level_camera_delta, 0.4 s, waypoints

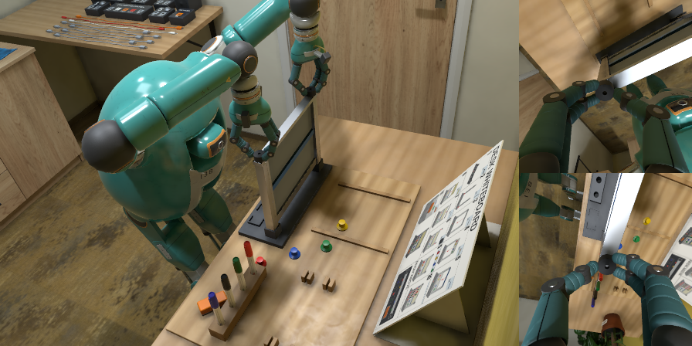R -98 676 858, 1 100 1, 98 -1 -19, 18, tips 0 -18 145, 12 17 146, -12 17 146. L 39 677 1106, -1 100 2, -86 0 -50, 17, tips 0 18 145, 12 -16 146, -12 -15 146. Base. Camera 980, -9 65 75, 99 14 0

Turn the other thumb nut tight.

R500499500500543500483t500527486i500480491m500476490 L500499501499548500483t500472485i500522490m500520490 B500500500
